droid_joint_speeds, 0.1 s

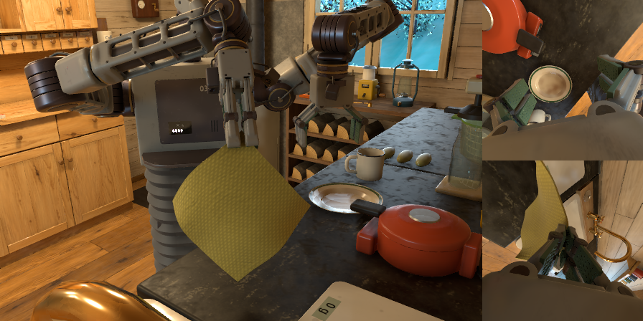R joints 105 10 -78 81 65 -92 -22, 662 79 1187, 64 2 -77, 77 0 64, 3. L joints -16 126 32 116 126 -85 40, 458 296 1106, 0 0 -100, 0 -100 0, 112. Torso joints 279. Camera 1309 7 1383, -94 10 -34, 12 99 -3

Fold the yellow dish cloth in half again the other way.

[0.04, -0.26, 0.09, -0.70, 0.19, -0.02, -0.42, 1.00, 0.00, 0.00, 0.00, 0.00, 0.00, 0.00, 0.00, 0.00, 0.000]
